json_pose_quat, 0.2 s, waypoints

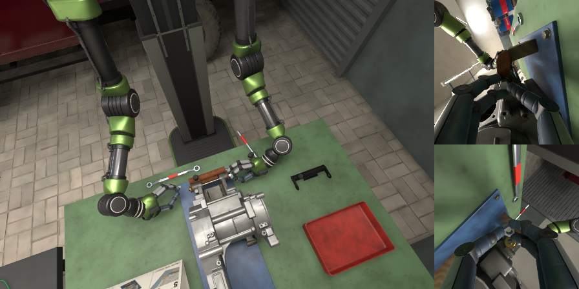R 462 -187 853, -32 82 -48, -75 9 66, 6, tips 0 -11 144, 12 12 146, -12 12 146. L 479 48 865, 0 -100 0, 45 0 -89, 2, tips 0 9 142, 12 -18 148, -12 -3 143. Base. Camera 717 -54 1682, -43 10 -90, 33 94 -5
{"right": {"position": [0.462, -0.187, 0.853], "rotation": [0.090, -0.448, 0.733, 0.504], "gripper": 0.006, "thumb": [0.000, -0.011, 0.144], "index": [0.012, 0.012, 0.146], "middle": [-0.012, 0.012, 0.146]}, "left": {"position": [0.479, 0.048, 0.865], "rotation": [0.162, 0.163, 0.688, -0.688], "gripper": 0.002, "thumb": [0.000, 0.009, 0.142], "index": [0.012, -0.018, 0.148], "middle": [-0.012, -0.003, 0.143]}, "base": [0.000, 0.000, 0.000]}

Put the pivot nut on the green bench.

{"right": {"position": [0.454, -0.196, 0.846], "rotation": [0.025, -0.539, 0.760, 0.362], "gripper": 0.000, "thumb": [0.000, -0.004, 0.142], "index": [0.012, 0.003, 0.142], "middle": [-0.012, 0.007, 0.144]}, "left": {"position": [0.475, 0.046, 0.864], "rotation": [0.162, 0.165, 0.690, -0.686], "gripper": 0.000, "thumb": [0.000, -0.004, 0.135], "index": [0.012, 0.002, 0.140], "middle": [-0.012, -0.007, 0.146]}}
